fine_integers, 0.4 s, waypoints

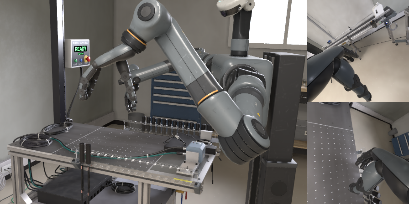R 495 -574 143, -26 23 -94, 41 -86 -32, 56, tips 16 10 124, 27 83 125, 6 83 125, -13 40 67. L 461 393 414, 0 0 -100, -100 0 0, 96, tips 17 13 122, 29 -106 123, 6 -107 125, -18 -107 121. Base. Camera 328 1175 570, 3 -98 -21, -100 -3 3
49463,-57392,14306,-27637,-6575,2947,5618,1631,1008,12359,2682,8277,12493,560,8275,12455,-1309,4007,6652,46150,39313,41407,22213,-22216,-5,9600,1685,1266,12195,2906,-10599,12348,560,-10691,12459,-1799,-10702,12099,0,0,0

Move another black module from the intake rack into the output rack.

53486,-47667,15268,-23683,-13810,3688,5573,1644,996,12359,2642,8299,12493,560,8280,12451,-1313,3994,6660,46185,39319,41389,22197,-22202,-30,9600,1685,1263,12196,2906,-10597,12349,560,-10689,12459,-1799,-10703,12099,-2,-1,-3
